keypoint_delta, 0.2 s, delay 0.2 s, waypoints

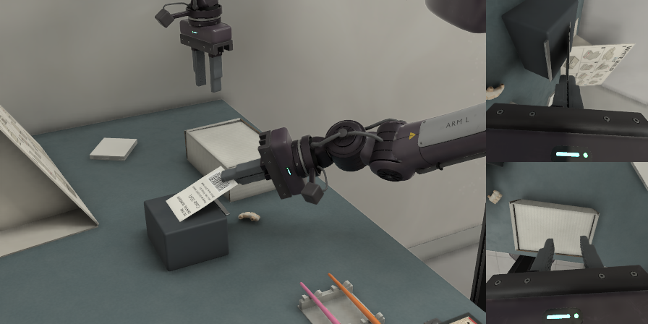R -83 415 1185, 0 100 0, -64 0 77, 40. L -38 497 931, -94 32 14, -34 -93 -15, 0. Base. Camera 614, -1 45 89, 100 3 0

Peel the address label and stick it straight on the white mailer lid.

R500500500 L511448605499496496502504497 B501500500
